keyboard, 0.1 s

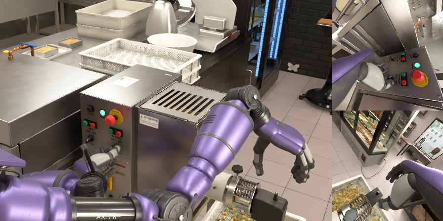R 437 809 1221, 5 100 4, 100 -5 -4, 100, tips 26 19 218, 37 145 220, 7 145 219, -22 146 213, -48 149 191. L -175 826 1341, 49 -1 87, 75 -49 -44, 17, tips 26 -60 217, 37 -104 219, 7 -102 219, -22 -102 213, -48 -106 191. Camera 1763, 2 43 90, 100 -4 0

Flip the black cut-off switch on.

L> x7 thumb 0 -2 0 index 0 2 0 middle 0 2 0 ring 0 2 0 little 0 2 0
